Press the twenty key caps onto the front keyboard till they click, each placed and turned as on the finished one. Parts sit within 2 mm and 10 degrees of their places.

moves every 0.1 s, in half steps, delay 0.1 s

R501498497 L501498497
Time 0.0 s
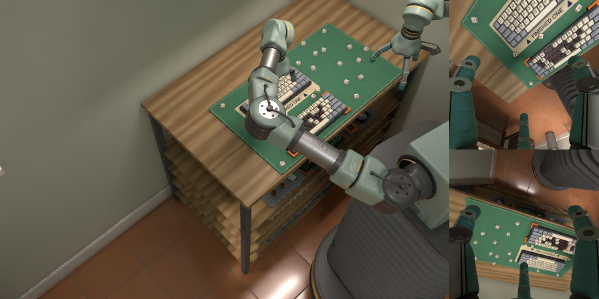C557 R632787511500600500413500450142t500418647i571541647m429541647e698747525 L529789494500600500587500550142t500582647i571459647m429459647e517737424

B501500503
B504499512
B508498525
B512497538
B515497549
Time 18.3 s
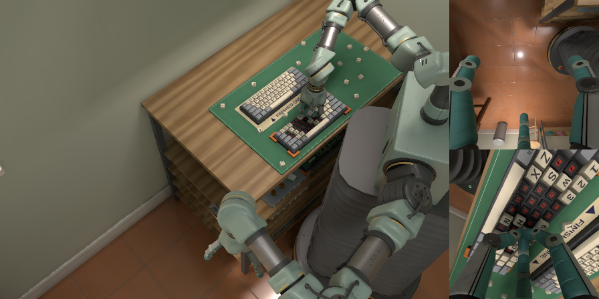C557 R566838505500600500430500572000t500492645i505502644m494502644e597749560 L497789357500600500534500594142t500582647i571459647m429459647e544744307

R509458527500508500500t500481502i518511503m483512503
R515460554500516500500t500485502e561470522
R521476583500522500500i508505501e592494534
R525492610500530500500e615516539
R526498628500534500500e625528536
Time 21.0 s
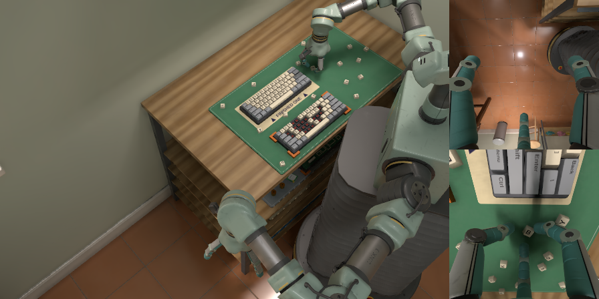C557 R577843566500600500479500598032t500476646i521512646m479512647e642757570 L497789357500600500534500594142t500582647i571459647m429459647e544744306

Rt500505500i496498500m505497500
Rt500505500i496498500m505497500
Rt500505500i496498500m505497500
Rt500505500i496498500m505497499
Rt500505500i496497500m505497499
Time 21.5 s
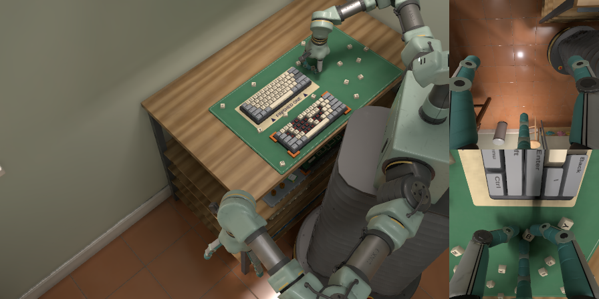C557 R577845566500600500479500598018t500484646i516509647m485508647e642757570 L497789357500600500534500594142t500582647i571459647m429459647e544744306

Rt500505500i496497500m505497500
Rt500505500i501500500m501500500
Rt500505500i501500499
Rt500505500i500501499m500501499
Rt500505500
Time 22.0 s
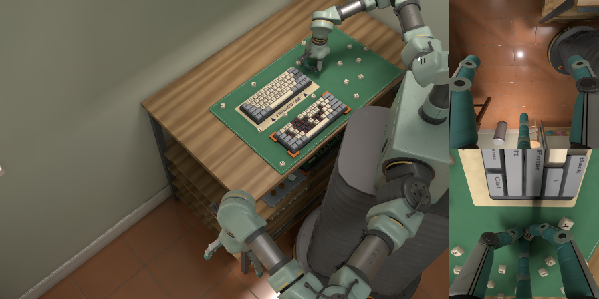C557 R577845566500600500479500598012t500491647i516509647m487507647e642757570 L497789357500600500534500594142t500582647i571459647m429459647e544744306

R502494499t500503500m501500500
R501474497t500502498i495498498m505497498
R499450491499504503500t500503497i493496497m508495496
R495432468499514503500
R492430438500526500500t500503498i493496497m508497497
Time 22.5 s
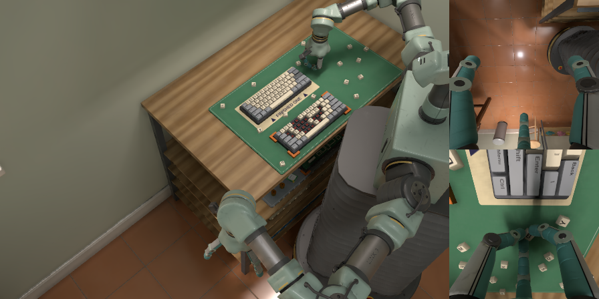C557 R577838564499600500482500598008t500494645i515508646m488506646e644756570 L497789357500600500534500594142t500582647i571459647m429459647e544744306

R486450397500542500500i493497497
R480474366499554498500t500503499
R477492345500562500500
R477498337500566500500
R478498335500570500500e375500487
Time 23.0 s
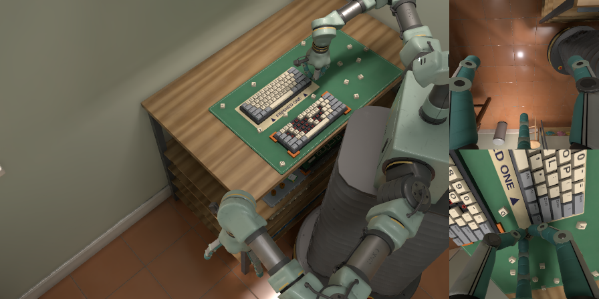C557 R573832537500600500520500598008t500494645i515507646m488506646e632754570 L497789357500600500534500594142t500582647i571459647m429459647e544744306

R478498335500570500500e358502479
R476498336498570501500
R476498340498568501500
R481504360498560501500
R486510388498548501500
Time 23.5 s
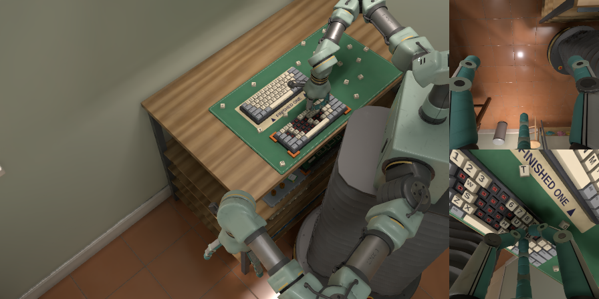C557 R567832502500600501565500576008t500494645i515507646m488506646e600758562 L497789357500600500534500594142t500582647i571459647m429459647e544744306

R493516428498532501500
R497516463
R501512486
R501506497500502500500
hold
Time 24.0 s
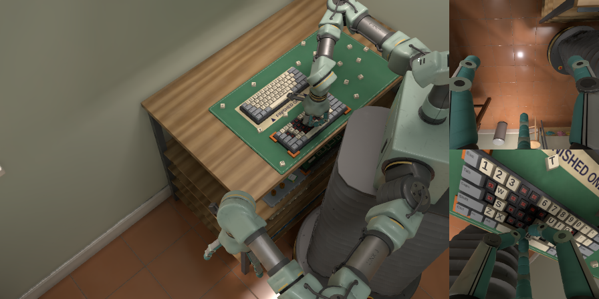C557 R566836492500600500575500566008t500494645i515507646m488506646e590763556 L497789357500600500534500594142t500582647i571459647m429459647e544744306

hold
hold
hold
R504498502
R505498504
hold
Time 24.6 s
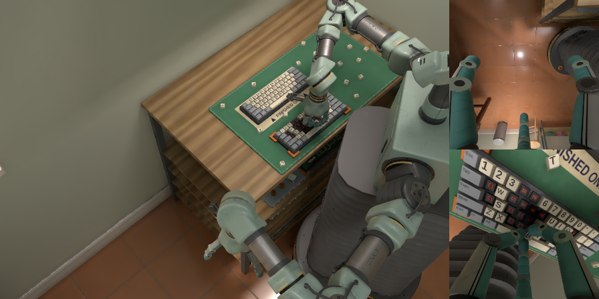C557 R566836492500600500575500566008t500494645i515507646m488506646e590763556 L497789357500600500534500594142t500582647i571459647m429459647e544744306

R502498503
hold
hold
hold
R504502500498494501500
R505506497498490501500
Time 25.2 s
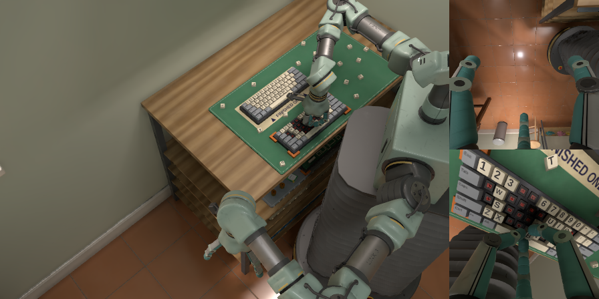C557 R566836493500600500575500566008t500494645i515507646m488506646e590763557 L497789357500600500534500594142t500582647i571459647m429459647e544744306

R505508497
R504506500
hold
R503500501
hold
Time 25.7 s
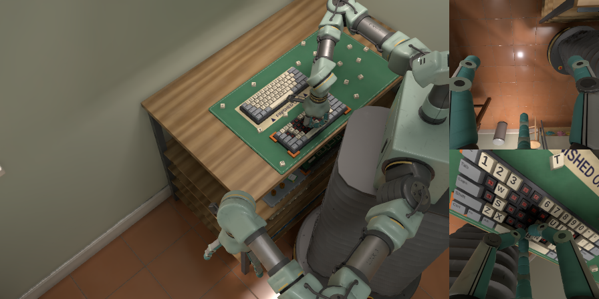C557 R566837492500600500572501569008t500494645i515507646m488506646e590763557 L497789357500600500534500594142t500582647i571459647m429459647e544744306

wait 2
Rt500502499i494498498m506498497
Rt500501500i498499499m502499499
Rt500499500i501500500m499500500
Rt500498500i502501500m498501500
Rt500497500i503502500m497502500
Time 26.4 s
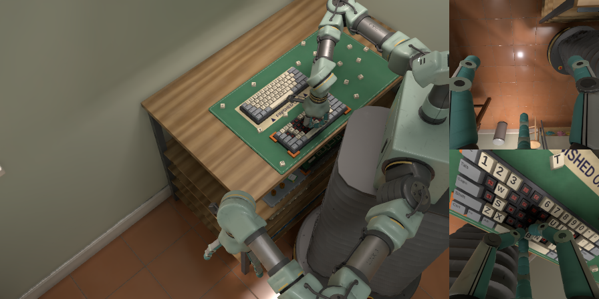C557 R566837492500600500572501569010t500493646i517508646m487506647e590764557 L497789357500600500534500594142t500582647i571459647m429459647e544744306

Rt500496500i503502500m496503500
Rt500488500i505504500m494504500
Ri503503500m496503500
Ri500501500m498502500
Rt500496501i497499500m500501500
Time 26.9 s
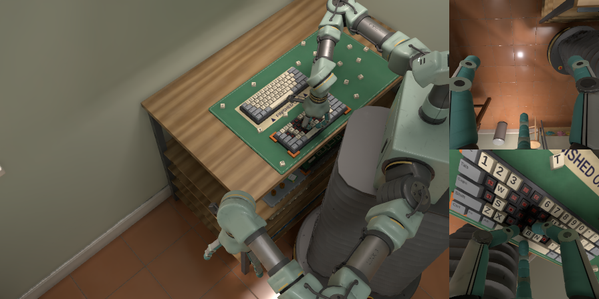C557 R566837492500600500572501569026t500481646i521511646m481510646e590764557 L497789357500600500534500594142t500582647i571459647m429459647e544744306

hold
hold
hold
R507494508t500504500i497499500m503498500
R513490514t500505500i496498500m504498500
R513488514t500505500m504498500
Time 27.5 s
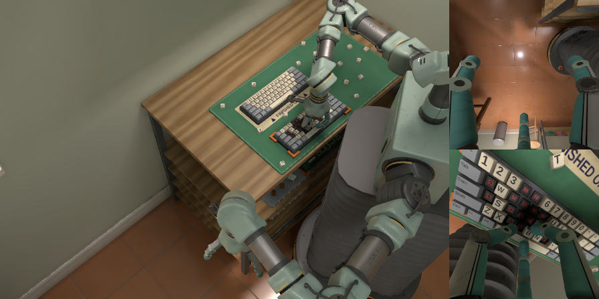C557 R567837493500600500572501569023t500481647i517510646m483510646e591763557 L497789357500600500534500594142t500582647i571459647m429459647e544744306

Rt500505500i496498500m504498500
Rt500505500i496498500m504498500
Rt500505500i496498500m504498500
R502502499t500505500i496498500m504497500
R503504501t500505500i496497500m504497500
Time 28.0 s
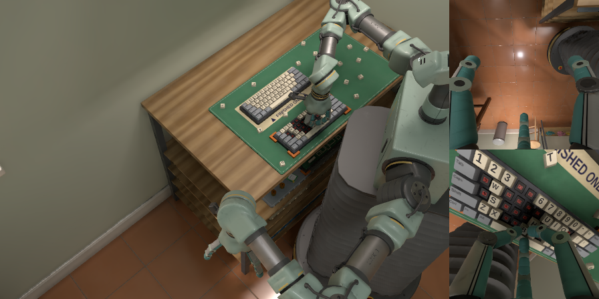C557 R568836494500600500572501569009t500489647i511507646m488507647e592762558 L497789357500600500534500594142t500582647i571459647m429459647e544744306

R503512501t500505500i496497500m504497500
R503518501t500505500i496497500m505498500
R503524501i496497500m505497500
R503532501t500502499i497499500m503499500
R503534501t500514492i485492490m515492490
